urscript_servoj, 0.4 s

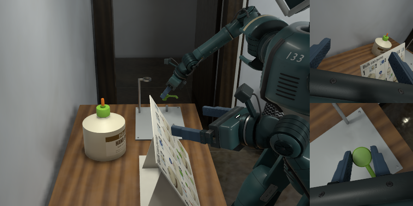R joints 83 113 -122 101 -127 24 49, 264 -648 102, 45 -30 -84, -55 -83 0, 35. L joints 18 38 13 130 -93 68 -17, 440 195 437, 60 -78 -19, -80 -60 -2, 110. Torso joints 416. Base. Camera 694 850 821, -22 -87 -44, -97 24 1
servoj([1.4471, 1.9703, -2.1360, 1.7610, -2.2210, 0.4108, 0.8554]) # right
rq_move(175) # right
servoj([0.3141, 0.6701, 0.2194, 2.2623, -1.6206, 1.1944, -0.3023]) # left
rq_move(0) # left
set_torso([0.416])
set_base([0.000, 0.000, 0.0000])

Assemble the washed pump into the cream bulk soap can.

servoj([1.5137, 1.8972, -1.9679, 1.9643, -2.2789, 0.7988, 1.0737]) # right
rq_move(255) # right
